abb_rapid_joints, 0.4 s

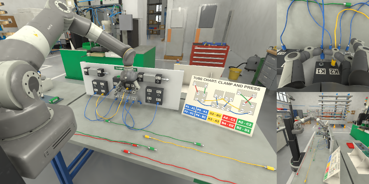R joints -19 61 -49 87 -110 -66 70, 665 -130 948, 0 0 -100, 12 99 0, 2, tips 0 -15 158, 30 95 176, 0 10 160, -30 94 176. Torso joints 875. Base. Camera -166 -378 1392, 87 19 -45, 21 -98 -2
MoveAbsJ [-19.1,61.3,-48.5,87.0,-109.6,-66.3,70.1], vmax, fine, tool0;
g_MoveTo 1.7;
Set_thumb [0.0,-14.8,157.7];
Set_index [30.3,95.2,175.7];
Set_middle [0.0,10.2,160.0];
Set_ring [-30.3,94.2,176.2];
Set_torso [874.6];
Set_base [0.0,0.0,0.0];

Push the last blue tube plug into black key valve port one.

MoveAbsJ [-18.3,63.0,-48.5,84.3,-109.2,-66.4,73.0], vmax, fine, tool0;
g_MoveTo 0.3;
Set_thumb [0.0,-1.6,149.4];
Set_index [30.3,95.1,175.6];
Set_middle [0.0,-11.3,145.7];
Set_ring [-30.3,94.8,176.2];
Set_base [0.2,0.0,0.0];
